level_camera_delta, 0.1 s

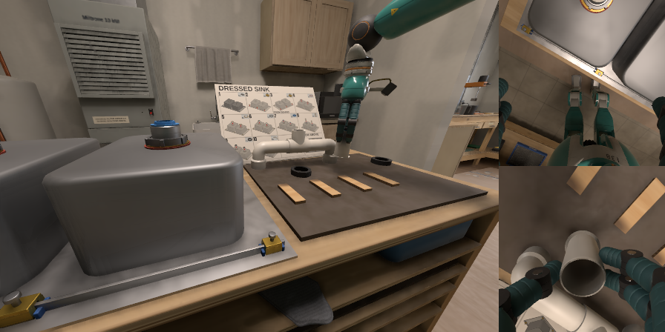R 268 82 475, -1 100 0, -52 0 -85, 31, tips 0 -25 146, 12 23 147, -12 23 147. L -309 -153 107, 0 100 0, 70 0 72, 126, tips 0 75 145, 12 -74 147, -12 -74 147. Base. Head -46 20. Camera 196, 0 34 94, 100 0 0

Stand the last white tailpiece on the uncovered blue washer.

R454472482500500500485t500506498i500495499m500495499 L500500500 B500500500
